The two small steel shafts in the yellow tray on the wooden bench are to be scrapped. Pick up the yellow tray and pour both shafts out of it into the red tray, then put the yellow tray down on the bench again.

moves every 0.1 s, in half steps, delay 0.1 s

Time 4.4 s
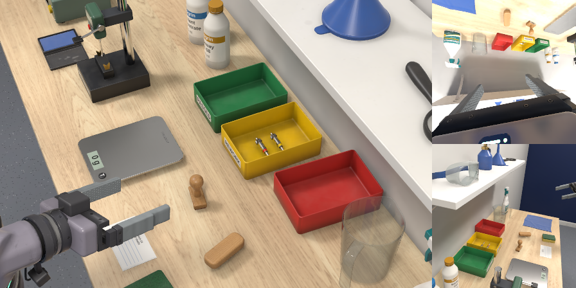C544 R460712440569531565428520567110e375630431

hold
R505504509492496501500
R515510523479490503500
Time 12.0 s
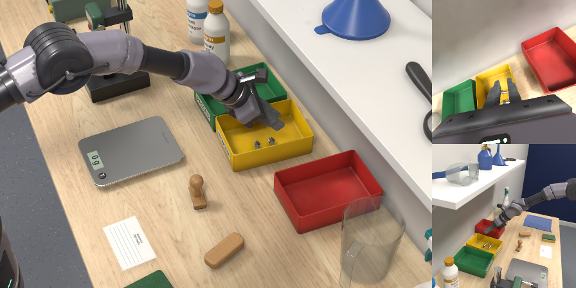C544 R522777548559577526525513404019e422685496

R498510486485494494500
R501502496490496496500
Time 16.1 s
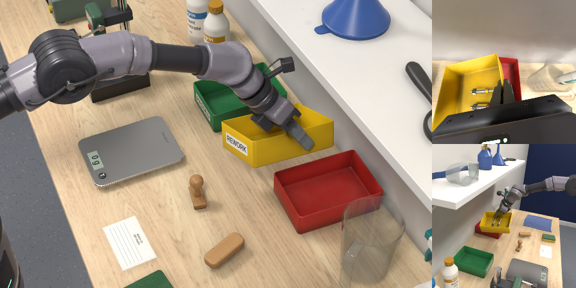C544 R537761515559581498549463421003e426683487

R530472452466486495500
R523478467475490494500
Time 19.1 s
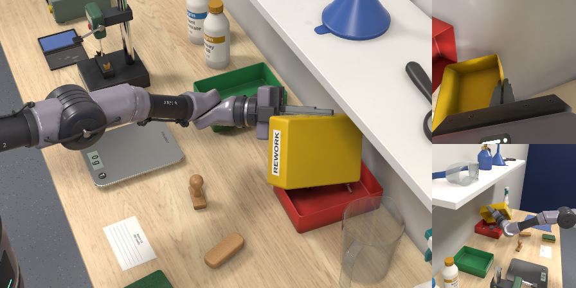C544 R547748524596484475503421562003e422724501

R487508518481490489500
R493506509489494494500
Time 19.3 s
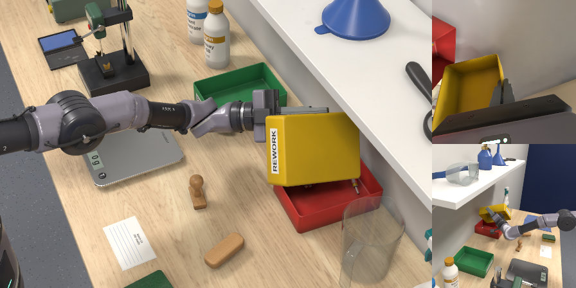C544 R546749527595478481497426568003e421728501

hold
R500500500498500500500
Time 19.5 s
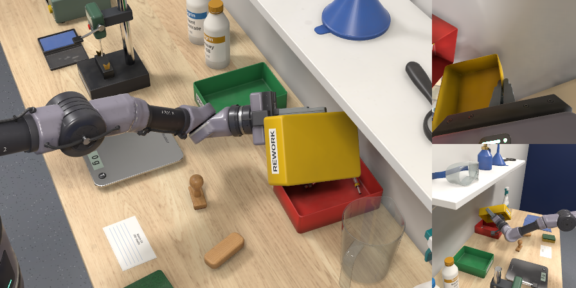C544 R545749528595475483494429570003e421728501

hold
hold
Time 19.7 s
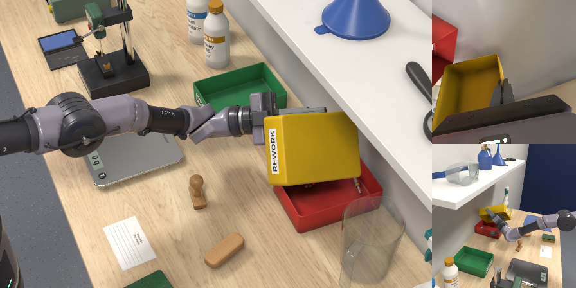C544 R545749528595475483494429570003e421729501

hold
R499490504514504504500
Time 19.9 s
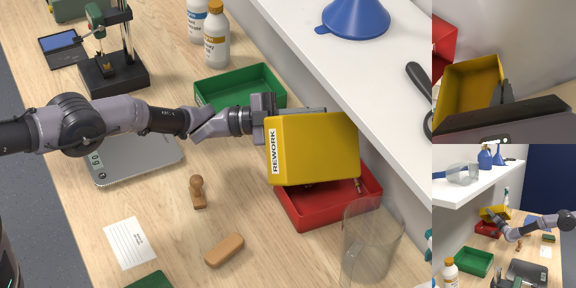C544 R545749528595475483494429570003e421729501

R499482506527506508500
R497478508538508514500
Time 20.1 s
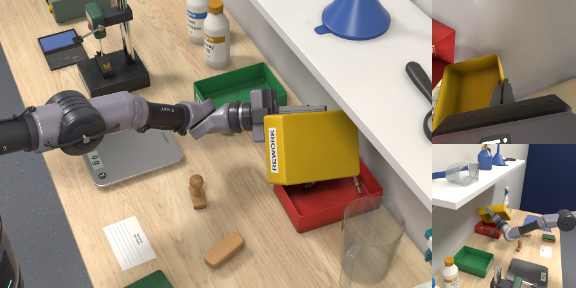C544 R545748528596479480497424565003e421728501

R497474508548510518500
R496478510552510518500
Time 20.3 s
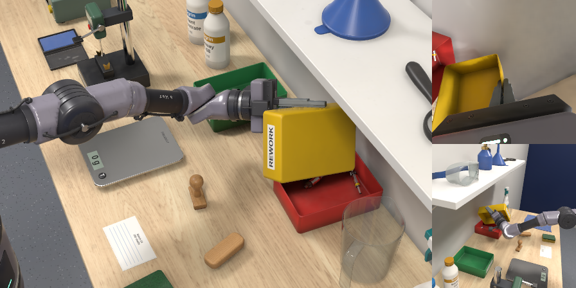C544 R545745529596487474503414551003e420723504

R495484509553510521500
R492492511553508521500
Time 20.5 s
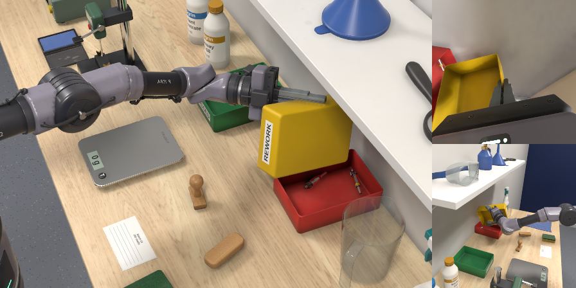C544 R544744530595500469510406532003e420718506

R490502511551508522500
R491510509551510522500
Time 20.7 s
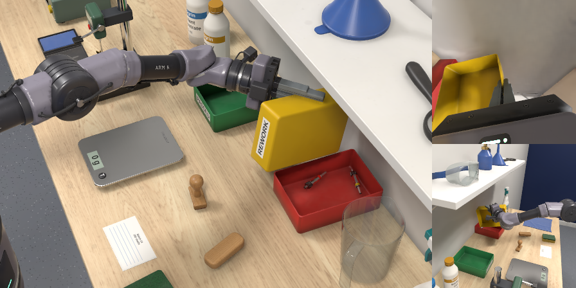C544 R543743531594514468518402511003e419711507

R491514509553510522500
R491518509553510522500
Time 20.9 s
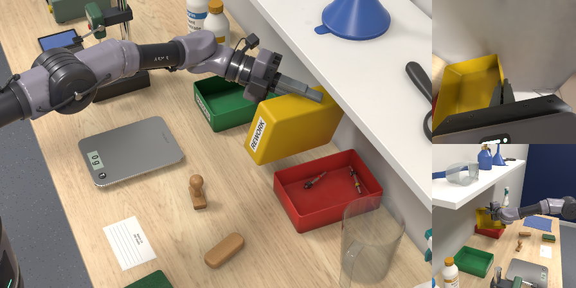C544 R542745532591528468526404490003e419707507

R489524506553510524500
R491530505553508524500
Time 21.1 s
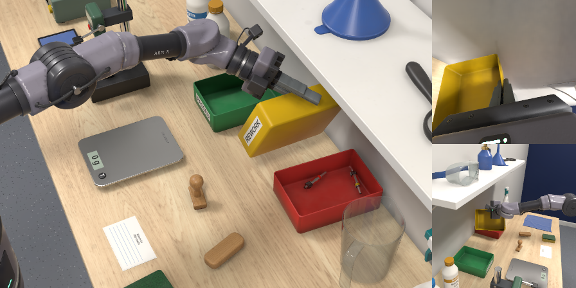C544 R541747533587541472533411470003e419703506

R491532507553508524500
R491534509553508524500
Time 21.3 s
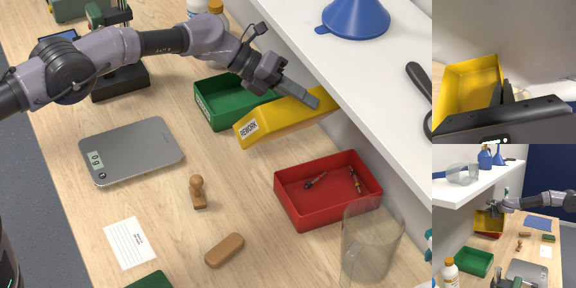C544 R540751534582554479538422451003e420699504

R489538508553506524500
R488542510551504524500
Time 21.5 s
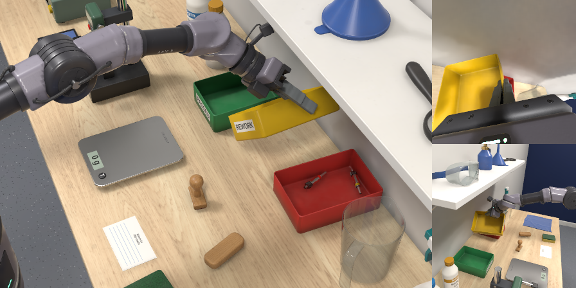C544 R539755536576564488543437435003e421696502

R486546514551506524500
R483554516549506522500
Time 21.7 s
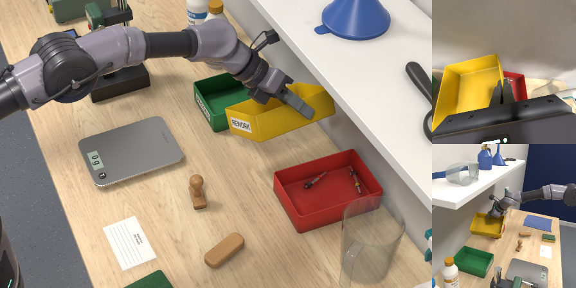C544 R538759537570571500545455423003e423692499

R483560516548508520500
R483572516544508517500
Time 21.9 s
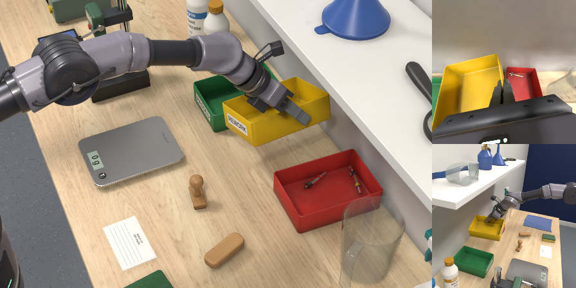C544 R536766539565575511545474415003e424691496

R484584514538508514500
R488594510525506510500
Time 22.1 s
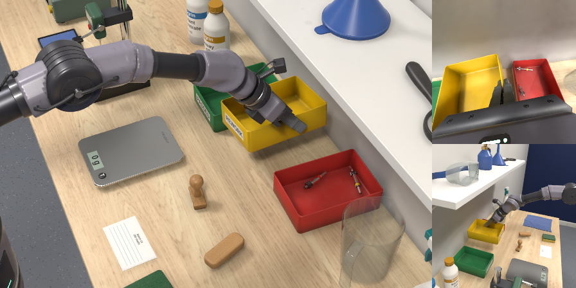C544 R534774541561576521543490410003e426693494

R495594505511502506500
R502582502
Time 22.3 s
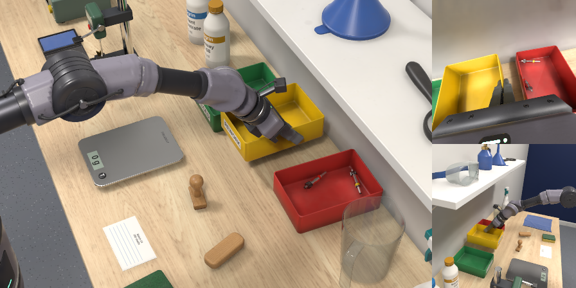C544 R533784542559577525541499409003e427698493

R502564500
R502546500
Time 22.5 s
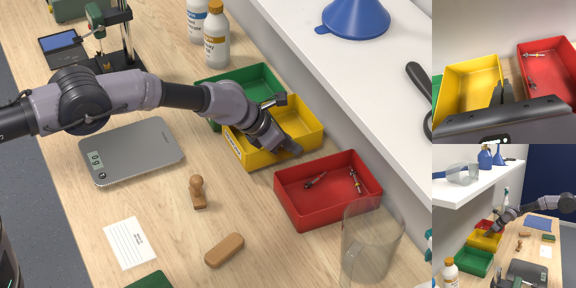C544 R534792543558577526541500409003e428707493

R500532500
R500516498
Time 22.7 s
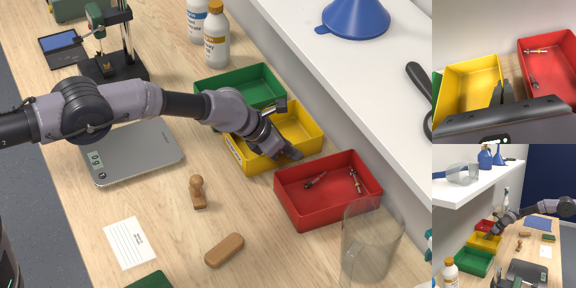C544 R534796543559577526541500409003e428713493

hold
hold
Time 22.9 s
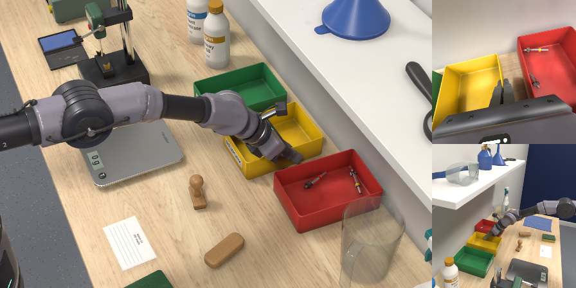C544 R534798543559577526541500409003e428715493

hold
R500502500500500500516
hold
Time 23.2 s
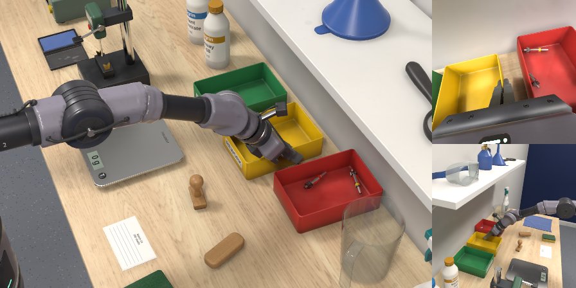C544 R534798543559577526541500409003e428715493

hold
hold
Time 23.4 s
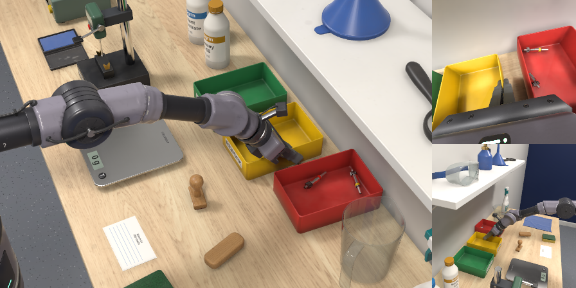C544 R534798543559577526541500409003e428715493

hold
hold
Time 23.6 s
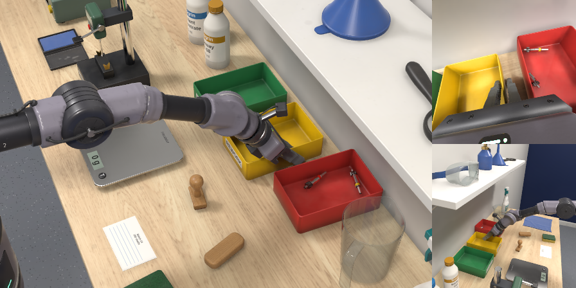C544 R534798543559577526541500409019e428715493

R498494500
R496484499
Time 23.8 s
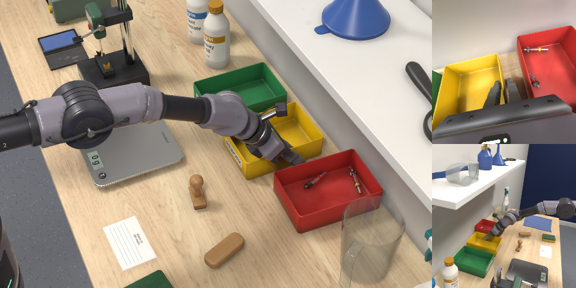C544 R534798543559577526541500409019e428715493

R490472496
R485460494
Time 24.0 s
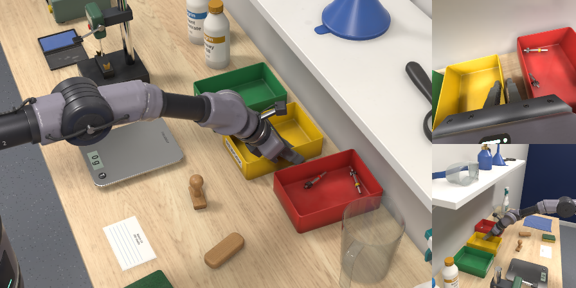C544 R534796543559576526541500409019e428712493

R481452491
R476446488
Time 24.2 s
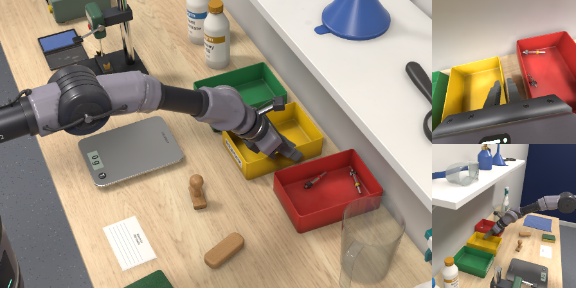C544 R532792542559576526541500409019e428704493

R470440485500500502540
R466436485500500502540
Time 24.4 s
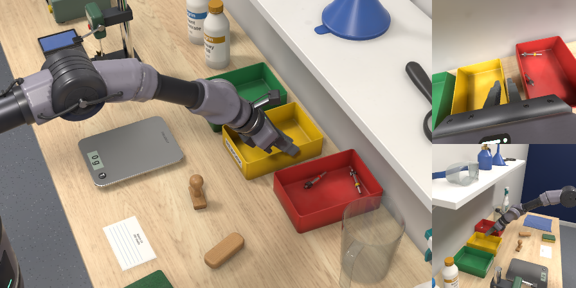C544 R530786541559576526541500409019e427695492

R462436482500500502540
R458436481500500502540
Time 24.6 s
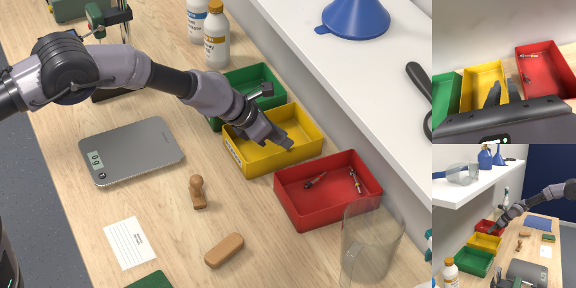C544 R526779539559576527541500409019e425685491

R458440481500500502537
R464450484
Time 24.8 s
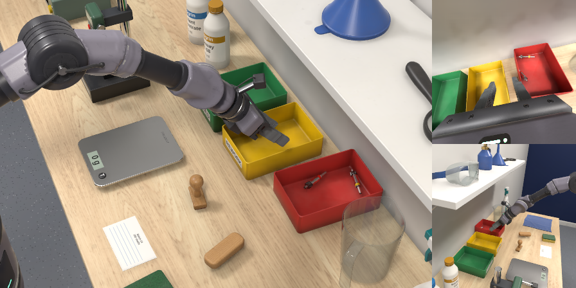C544 R521771537559576527541500409054e422675490

R477468490
R490488496
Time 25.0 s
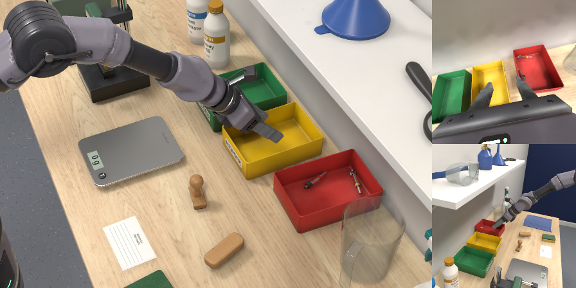C544 R517766535559576527541500409066e418668488

hold
hold
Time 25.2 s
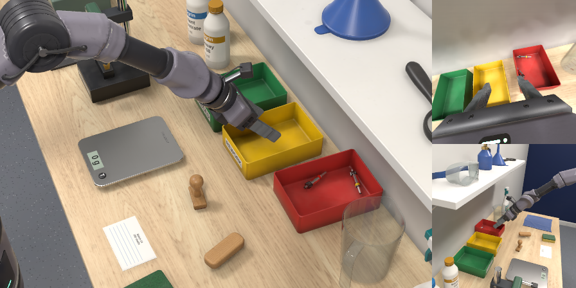C544 R516764535559576527541500409070e417666488

hold
hold
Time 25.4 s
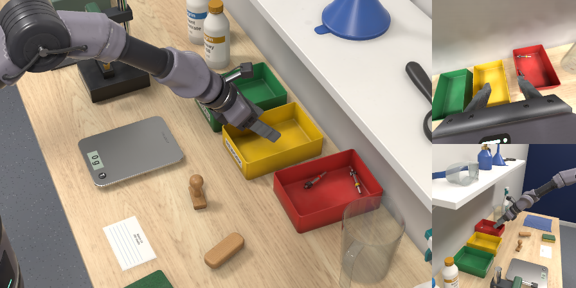C544 R516764535559576527541500409070e417666488

hold
hold
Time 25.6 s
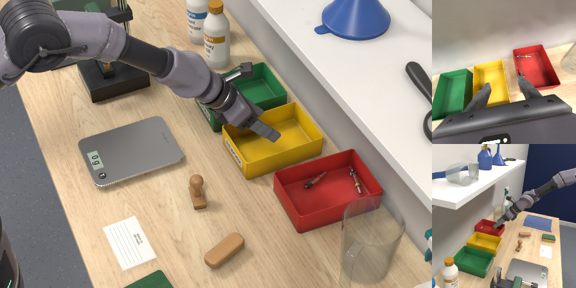C544 R516764535559576527541500409070e417666488

hold
hold
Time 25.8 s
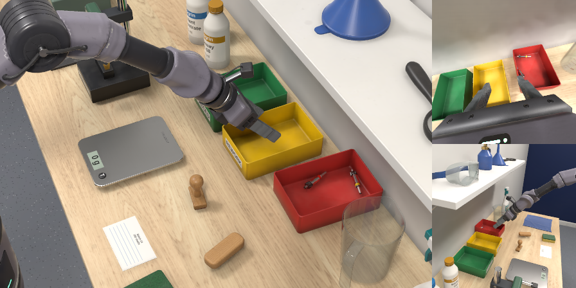C544 R516764535559576527541500409070e417666488

hold
hold
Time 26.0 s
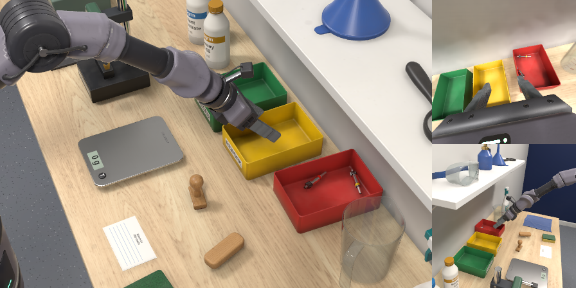C544 R516764535559576527541500409070e417666488

hold
hold
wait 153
done
